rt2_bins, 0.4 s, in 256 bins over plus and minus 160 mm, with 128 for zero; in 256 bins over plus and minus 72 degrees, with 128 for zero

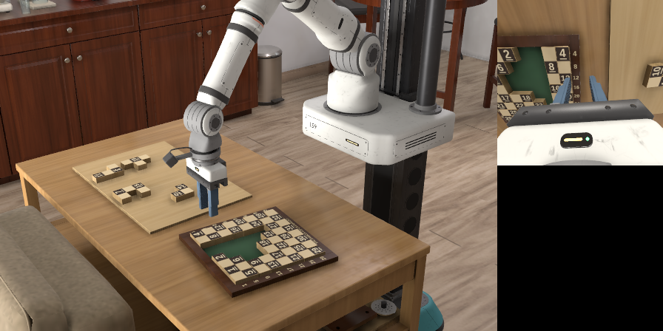R 631 101 63, 0 1 -100, -7 -100 -1, 35. Base. Camera 1389 1277 835, -54 -72 -43, -80 60 -2

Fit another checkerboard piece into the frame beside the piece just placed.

0 120 49 125 128 127 132 173 128 128 128
